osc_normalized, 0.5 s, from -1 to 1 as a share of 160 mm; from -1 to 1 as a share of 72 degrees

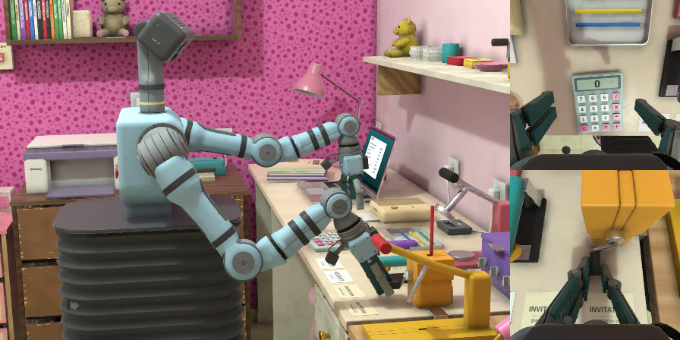R 532 -274 39, 50 1 -87, 0 -100 -1, 17. L 581 211 114, 10 0 -99, 0 -100 0, 120. Camera 39 -1960 657, 12 97 -19, 99 -12 -2

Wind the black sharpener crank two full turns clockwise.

[0.001, 0.036, 0.233, 0.000, 0.000, 0.000, 0.99, 0.000, 0.000, 0.000, 0.000, 0.000, 0.000, -1.00]
